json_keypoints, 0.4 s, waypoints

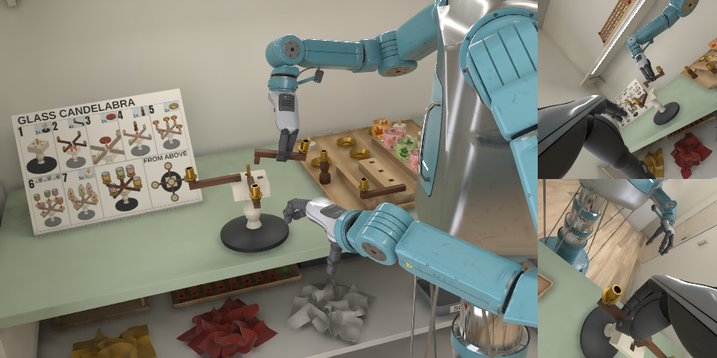R 433 -221 191, 22 -12 -97, -24 96 -17, 8, tips 13 34 124, 17 56 126, 4 57 125. L 325 114 173, 39 -37 -84, -62 57 -54, 96, tips 15 12 123, 21 -106 124, 4 -106 125. Base. Camera 171 1050 763, 21 -87 -44, -98 -19 -8
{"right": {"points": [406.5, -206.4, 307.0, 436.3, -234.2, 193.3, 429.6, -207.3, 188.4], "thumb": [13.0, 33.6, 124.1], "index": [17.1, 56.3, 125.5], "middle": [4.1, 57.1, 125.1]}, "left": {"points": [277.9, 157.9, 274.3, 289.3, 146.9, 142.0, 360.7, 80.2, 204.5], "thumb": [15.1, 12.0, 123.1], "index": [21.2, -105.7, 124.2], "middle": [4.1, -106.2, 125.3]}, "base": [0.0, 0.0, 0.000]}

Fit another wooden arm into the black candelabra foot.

{"right": {"points": [400.7, -191.5, 295.1, 431.4, -215.9, 181.2, 425.1, -197.4, 177.3], "thumb": [16.5, 59.7, 114.2], "index": [19.7, 36.4, 116.7], "middle": [4.3, 50.1, 122.0]}, "left": {"points": [277.8, 157.8, 274.3, 289.2, 146.8, 142.0, 360.6, 80.2, 204.5]}}
